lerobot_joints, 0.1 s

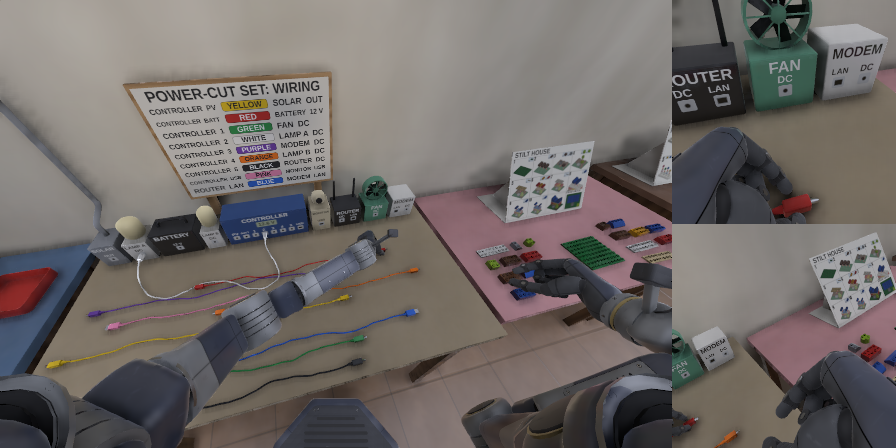R joints 65 20 4 124 56 -109 23, 359 -383 262, 45 56 -69, 78 -63 -1, 9, tips 15 29 124, 15 64 126, 6 43 74, -10 40 66, -22 39 59. L joints -16 47 -51 44 1 -40 96, 620 -161 20, 16 -55 -82, -96 -27 -1, 9, tips 15 -29 125, 15 -64 126, 6 -43 74, -10 -40 66, -21 -39 59. Torso joints 610. Base. Head 0 46. Camera 112 -1 673, 70 0 -72, 0 -100 0
{"right_j1.pos": 64.7, "right_j2.pos": 19.6, "right_j3.pos": 4.0, "right_j4.pos": 124.4, "right_j5.pos": 56.0, "right_j6.pos": -108.9, "right_j7.pos": 23.1, "right_grip.pos": 10, "right_thumb_x.pos": 15.4, "right_thumb_y.pos": 29.4, "right_thumb_z.pos": 124.4, "right_index_x.pos": 15.3, "right_index_y.pos": 63.8, "right_index_z.pos": 125.5, "right_middle_x.pos": 6.1, "right_middle_y.pos": 43.4, "right_middle_z.pos": 74.2, "right_ring_x.pos": -10.1, "right_ring_y.pos": 40.4, "right_ring_z.pos": 65.8, "right_little_x.pos": -21.7, "right_little_y.pos": 39.4, "right_little_z.pos": 59.3, "left_j1.pos": -15.9, "left_j2.pos": 47.0, "left_j3.pos": -51.3, "left_j4.pos": 44.0, "left_j5.pos": 1.1, "left_j6.pos": -39.5, "left_j7.pos": 95.9, "left_grip.pos": 10, "left_thumb_x.pos": 15.4, "left_thumb_y.pos": -29.2, "left_thumb_z.pos": 124.5, "left_index_x.pos": 15.5, "left_index_y.pos": -63.7, "left_index_z.pos": 125.6, "left_middle_x.pos": 6.1, "left_middle_y.pos": -43.4, "left_middle_z.pos": 74.2, "left_ring_x.pos": -9.9, "left_ring_y.pos": -40.1, "left_ring_z.pos": 65.9, "left_little_x.pos": -21.4, "left_little_y.pos": -38.6, "left_little_z.pos": 59.2, "t1.pos": 610.3, "forward.pos": 0.0, "left.pos": 0.0, "turn_left.pos": 0.0, "pan.pos": 0.0, "tilt.pos": 45.8}

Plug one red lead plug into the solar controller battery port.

{"right_j1.pos": 64.7, "right_j2.pos": 19.6, "right_j3.pos": 4.0, "right_j4.pos": 124.3, "right_j5.pos": 56.0, "right_j6.pos": -108.9, "right_j7.pos": 23.1, "right_grip.pos": 9, "right_thumb_x.pos": 15.8, "right_thumb_y.pos": 29.3, "right_thumb_z.pos": 124.3, "right_index_x.pos": 14.8, "right_index_y.pos": 63.1, "right_index_z.pos": 125.5, "right_middle_x.pos": 5.7, "right_middle_y.pos": 43.6, "right_middle_z.pos": 73.6, "right_ring_x.pos": -10.2, "right_ring_y.pos": 40.4, "right_ring_z.pos": 65.9, "right_little_x.pos": -21.5, "right_little_y.pos": 39.5, "right_little_z.pos": 59.3, "left_j1.pos": -16.3, "left_j2.pos": 47.0, "left_j3.pos": -51.3, "left_j4.pos": 42.7, "left_j5.pos": 1.3, "left_j6.pos": -38.2, "left_j7.pos": 95.7, "left_grip.pos": 10, "left_thumb_x.pos": 15.3, "left_thumb_y.pos": -29.3, "left_thumb_z.pos": 124.5, "left_index_x.pos": 15.4, "left_index_y.pos": -63.5, "left_index_z.pos": 125.6, "left_middle_x.pos": 5.7, "left_middle_y.pos": -43.5, "left_middle_z.pos": 73.8, "left_ring_x.pos": -10.0, "left_ring_y.pos": -40.0, "left_ring_z.pos": 65.9, "left_little_x.pos": -21.2, "left_little_y.pos": -38.6, "left_little_z.pos": 59.2, "t1.pos": 610.4, "forward.pos": 0.0, "left.pos": 0.2, "turn_left.pos": 0.0, "pan.pos": 0.0, "tilt.pos": 45.8}
